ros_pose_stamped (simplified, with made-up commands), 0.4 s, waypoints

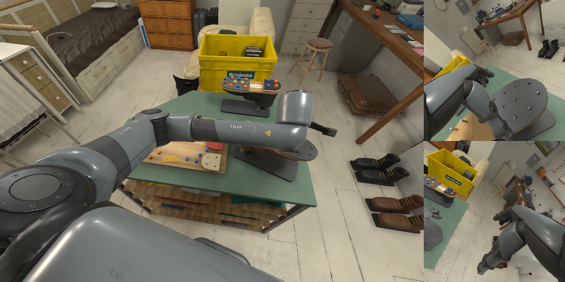R 505 -335 1282, 0 0 -100, 100 0 0, 96, tips 17 -13 122, 29 106 123, 6 107 125, -18 107 121. L 560 -96 933, 6 -10 -99, -98 16 -8, 96, tips 17 23 117, 30 -113 120, 6 -107 120, -19 -113 116. Base. Head 21 53. Camera 120 27 1364, 57 22 -79, 36 -93 0
right_pose: {position: {x: 0.5053, y: -0.3354, z: 1.2819}, orientation: {x: -0.707, y: -0.707, z: 0.000, w: 0.000}}
right_gripper: {position: 0.0960}
right_thumb: {thumb_x: 0.0168, thumb_y: -0.0127, thumb_z: 0.1219}
right_index: {index_x: 0.0291, index_y: 0.1060, index_z: 0.1235}
right_middle: {middle_x: 0.0056, middle_y: 0.1070, middle_z: 0.1246}
right_ring: {ring_x: -0.0180, ring_y: 0.1068, ring_z: 0.1211}
left_pose: {position: {x: 0.5598, y: -0.0962, z: 0.9333}, orientation: {x: 0.646, y: -0.761, z: 0.056, w: 0.007}}
left_gripper: {position: 0.0960}
left_thumb: {thumb_x: 0.0172, thumb_y: 0.0229, thumb_z: 0.1171}
left_index: {index_x: 0.0299, index_y: -0.1135, index_z: 0.1202}
left_middle: {middle_x: 0.0056, middle_y: -0.1069, middle_z: 0.1198}
left_ring: {ring_x: -0.0186, ring_y: -0.1126, ring_z: 0.1162}
base: {forward: 0.0000, left: 0.0000, turn_left: 0.000}
head: {pan: 0.369, tilt: 0.918}

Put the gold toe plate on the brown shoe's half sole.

right_pose: {position: {x: 0.5053, y: -0.3352, z: 1.2819}, orientation: {x: -0.707, y: -0.707, z: 0.000, w: 0.000}}
left_pose: {position: {x: 0.5598, y: -0.0962, z: 0.9331}, orientation: {x: 0.646, y: -0.761, z: 0.056, w: 0.008}}
left_gripper: {position: 0.0714}
left_thumb: {thumb_x: 0.0172, thumb_y: 0.0136, thumb_z: 0.1217}
left_index: {index_x: 0.0289, index_y: -0.1061, index_z: 0.1236}
left_middle: {middle_x: 0.0056, middle_y: -0.0441, middle_z: 0.0799}
left_ring: {ring_x: -0.0132, ring_y: -0.0397, ring_z: 0.0682}
